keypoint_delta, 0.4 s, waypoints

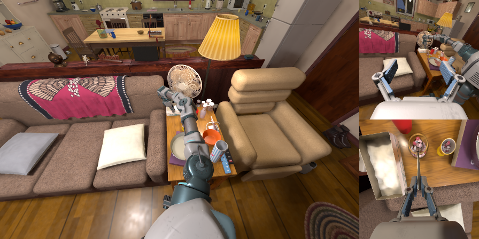R -52 765 742, 34 94 -1, -2 0 -100, 8. L -476 382 -130, 25 7 97, 96 -17 -24, 96. Base. Head -72 50. Camera 913, 0 77 64, 100 0 0

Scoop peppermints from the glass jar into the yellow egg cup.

R466536474551470512557470529 L500500500500500500500500500 B500500500 E501500
